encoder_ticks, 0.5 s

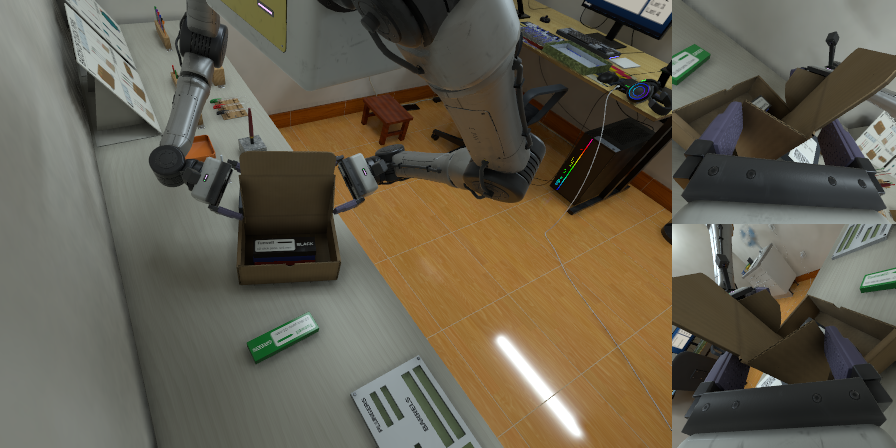R joints -10 32 -49 98 96 -79 101, 83 -73 947, -67 72 -20, 69 50 -52, 91. L joints -44 13 -70 75 51 82 151, -87 13 957, 97 -14 -18, -4 -89 46, 93. Torso joints 605. Base. Camera 318 484 1539, -46 -48 -75, -80 58 12
1938,2412,1495,3163,3136,1145,3197,91,1547,2199,1254,2907,2632,2979,3769,93,605,0,0,2048

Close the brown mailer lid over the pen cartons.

2006,2343,1448,3089,3085,1124,3371,91,1567,2234,1266,2921,2679,2945,3845,93,605,0,0,2048
